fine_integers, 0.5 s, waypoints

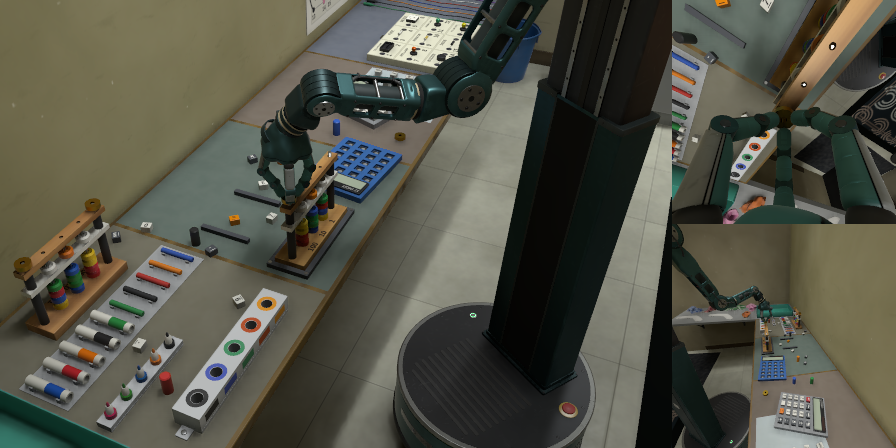R 520 -154 189, 1 2 -100, -61 79 1, 15, tips 0 -15 149, 16 9 150, -12 7 149. Base. Camera 998 833 1008, -39 -67 -63, -86 51 0
52036,-15362,18912,-10084,29622,198,1519,0,-1539,14883,1597,922,15014,-1201,693,14945,0,0,0

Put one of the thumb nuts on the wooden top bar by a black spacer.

52041,-15546,17338,-11584,29056,262,0,0,127,13992,-936,-518,13284,1061,-613,13303,-2,-2,-2
